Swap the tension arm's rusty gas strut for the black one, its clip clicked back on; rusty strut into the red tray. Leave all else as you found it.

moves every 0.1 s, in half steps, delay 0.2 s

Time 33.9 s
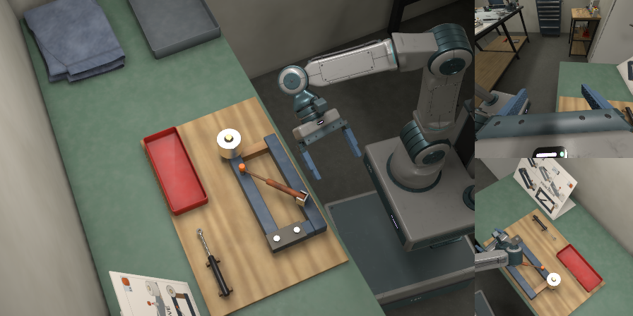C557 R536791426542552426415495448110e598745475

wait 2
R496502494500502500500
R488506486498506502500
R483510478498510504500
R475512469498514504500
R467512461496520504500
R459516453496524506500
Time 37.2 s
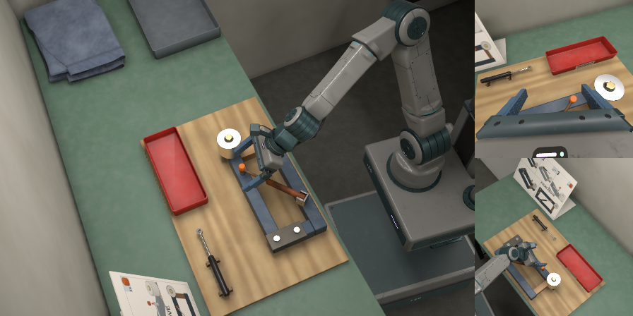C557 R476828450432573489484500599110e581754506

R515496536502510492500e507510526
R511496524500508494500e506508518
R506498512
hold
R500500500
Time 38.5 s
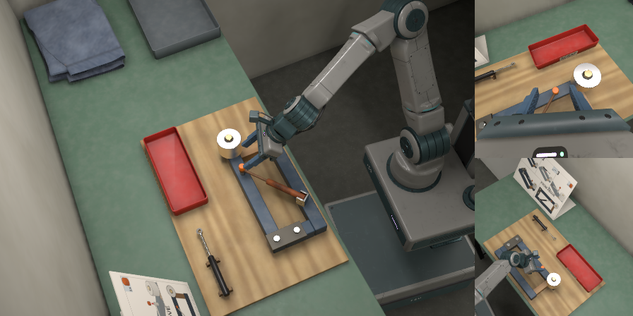C557 R479830460437578496494500600061e582757514

R488546502
R492540500
R496530500
R498520500
hold
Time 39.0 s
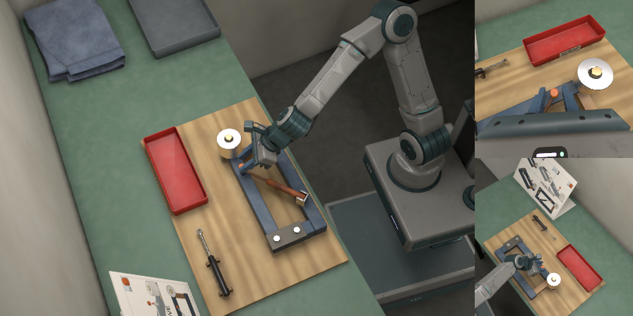C557 R475841460438578496494500600032e575758512

hold
hold
R500500500500500500468
hold
hold
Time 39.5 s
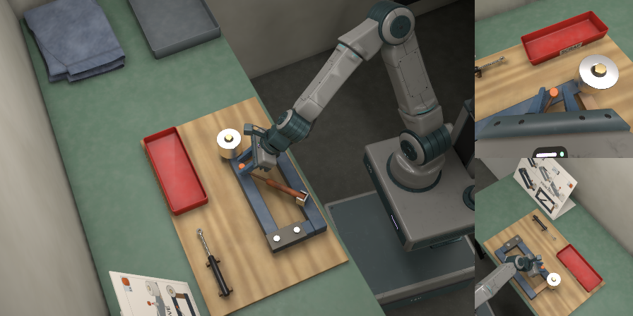C557 R475843460438578496494500600032e574759511

hold
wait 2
R500494500
R500488500
R500476500
R500468498500500502500
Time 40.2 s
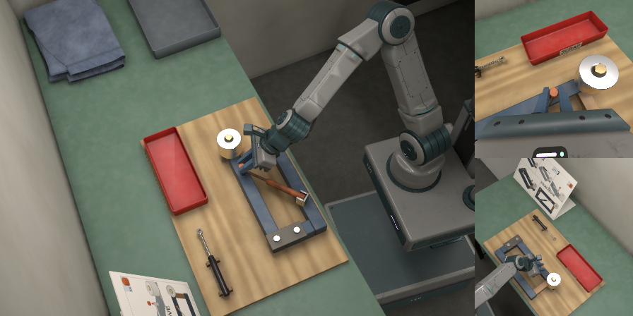C557 R475843460438578496494500600017e574759511

R489470478
R479474453
R466488425
R458504409e423520458
R454524403e411530456
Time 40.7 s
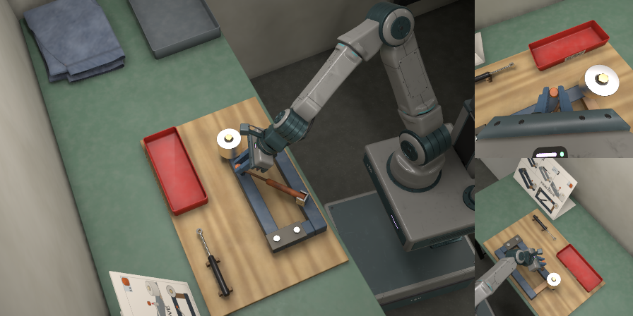C557 R472836454438578496494500600017e573758510

R458540411e413534454
R466558427e423536456
R475570443e433538464
R485568468
R494558486
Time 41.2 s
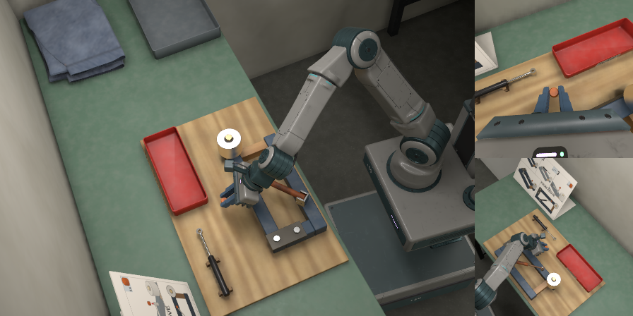C557 R462846432438578497494499600017e552766498

R500544496
R500534498
R500524500
R500516502
hold
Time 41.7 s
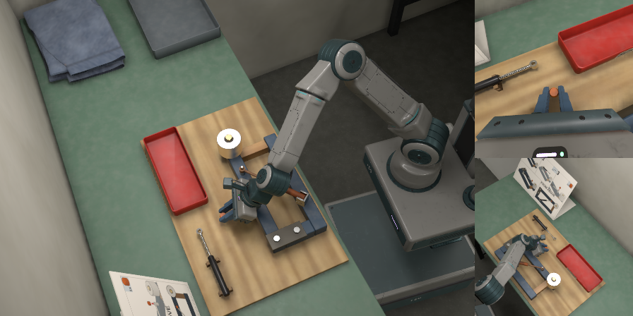C557 R461859428437578496494500600017e543772494

hold
hold
R500500500500500500521
hold
hold
hold
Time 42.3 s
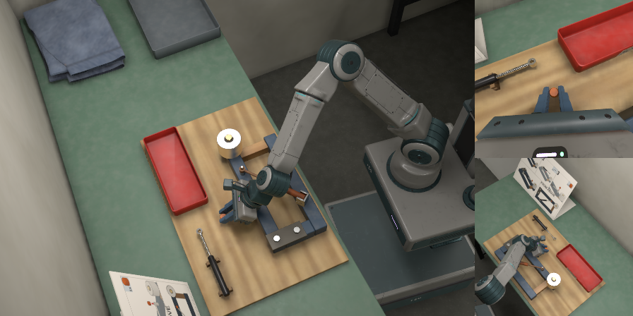C557 R461860429437578496494500600023e543772494

R500490500
R500474500
R504454504498502500500
R512436510498508502500e536472507
R525430525496516502500
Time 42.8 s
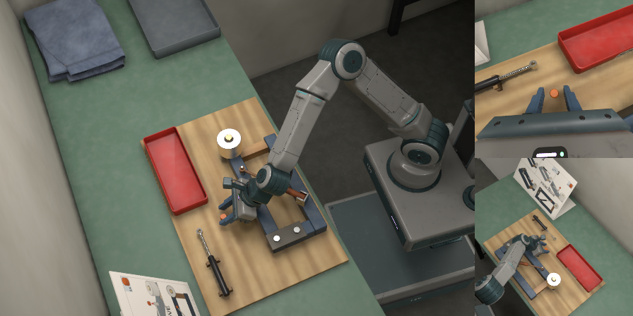C557 R461857429437578496494500600038e544771494

R543434541494526502500
R553446553492534504500
R559462555492538504500
R559478557492540504500
R559486559492538504500e574460480
